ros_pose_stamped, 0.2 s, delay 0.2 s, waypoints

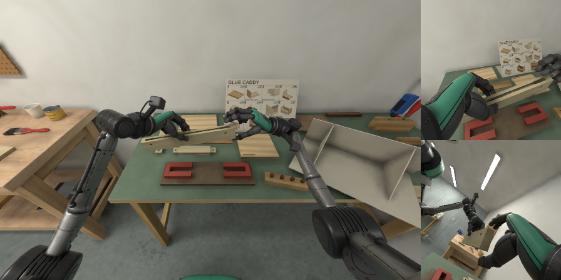R 514 -73 250, -3 92 -39, -6 39 92, 78, tips 15 0 124, 23 94 125, 6 93 125, -10 41 66, -22 39 60. L 498 87 238, 13 -59 -80, -99 -5 -12, 18, tips 15 -29 124, 23 -62 125, 7 -62 125, -10 -43 56, -22 -41 51. Base. Head 0 39. Camera 103 1 558, 75 0 -66, 0 -100 0
right_pose: {position: {x: 0.5135, y: -0.0730, z: 0.2501}, orientation: {x: -0.032, y: 0.834, z: 0.551, w: 0.002}}
right_gripper: {position: 0.0781}
right_thumb: {thumb_x: 0.0152, thumb_y: 0.0003, thumb_z: 0.1242}
right_index: {index_x: 0.0234, index_y: 0.0938, index_z: 0.1249}
right_middle: {middle_x: 0.0063, middle_y: 0.0930, middle_z: 0.1253}
right_ring: {ring_x: -0.0099, ring_y: 0.0406, ring_z: 0.0665}
right_little: {little_x: -0.0215, little_y: 0.0387, little_z: 0.0598}
left_pose: {position: {x: 0.4984, y: 0.0871, z: 0.2384}, orientation: {x: 0.673, y: -0.668, z: 0.266, w: 0.172}}
left_gripper: {position: 0.0181}
left_thumb: {thumb_x: 0.0149, thumb_y: -0.0292, thumb_z: 0.1242}
left_index: {index_x: 0.0235, index_y: -0.0622, index_z: 0.1254}
left_middle: {middle_x: 0.0066, middle_y: -0.0624, middle_z: 0.1251}
left_ring: {ring_x: -0.0100, ring_y: -0.0429, ring_z: 0.0559}
left_little: {little_x: -0.0217, little_y: -0.0414, little_z: 0.0507}
base: {forward: 0.0000, left: 0.0000, turn_left: 0.000}
head: {pan: 0.002, tilt: 0.680}

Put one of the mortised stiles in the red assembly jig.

right_pose: {position: {x: 0.5004, y: -0.1262, z: 0.2544}, orientation: {x: 0.029, y: 0.842, z: 0.538, w: -0.028}}
right_thumb: {thumb_x: 0.0152, thumb_y: 0.0002, thumb_z: 0.1240}
right_index: {index_x: 0.0234, index_y: 0.0946, index_z: 0.1250}
right_middle: {middle_x: 0.0061, middle_y: 0.0926, middle_z: 0.1251}
right_little: {little_x: -0.0211, little_y: 0.0392, little_z: 0.0594}
left_pose: {position: {x: 0.4997, y: 0.0762, z: 0.2356}, orientation: {x: 0.673, y: -0.668, z: 0.266, w: 0.172}}
left_gripper: {position: 0.0037}
left_thumb: {thumb_x: 0.0163, thumb_y: -0.0387, thumb_z: 0.1218}
left_index: {index_x: 0.0228, index_y: -0.0579, index_z: 0.1239}
left_middle: {middle_x: 0.0063, middle_y: -0.0591, middle_z: 0.1238}
left_ring: {ring_x: -0.0103, ring_y: -0.0423, ring_z: 0.0561}
left_little: {little_x: -0.0213, little_y: -0.0414, little_z: 0.0506}
base: {forward: -0.0002, left: 0.0002, turn_left: 0.000}
head: {pan: 0.003, tilt: 0.680}
